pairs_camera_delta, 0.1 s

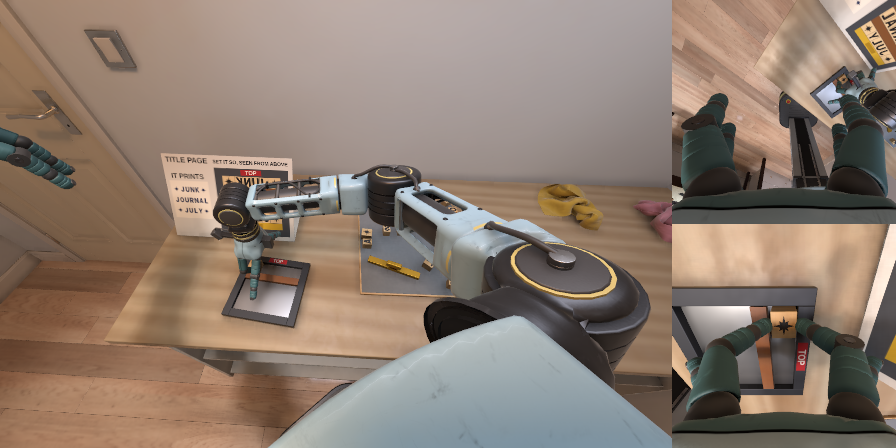R -199 105 647, 0 64 76, 16 -75 64, 21, tips 19 -19 131, 19 19 131, -19 94 114, -19 -94 114. L -437 -41 317, 0 64 77, 81 -45 38, 112, tips 19 66 131, 19 -66 131, -19 -66 131, -19 66 131. Base. Head -36 50. Camera 600, 0 -64 -77

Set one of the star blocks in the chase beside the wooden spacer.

R: position x=-1 y=+0 z=+0 rotation rx=+0.0 ry=+0.0 rz=+0.1 grip=-8 thumb thumb_x=+0 thumb_y=-2 thumb_z=-1 index index_x=+0 index_y=-2 index_z=-2 middle middle_x=+0 middle_y=+0 middle_z=+0 ring ring_x=+0 ring_y=+0 ring_z=+0 | L: position x=+0 y=+0 z=+0 | base forward=+0 left=+0 turn_left=+0.0
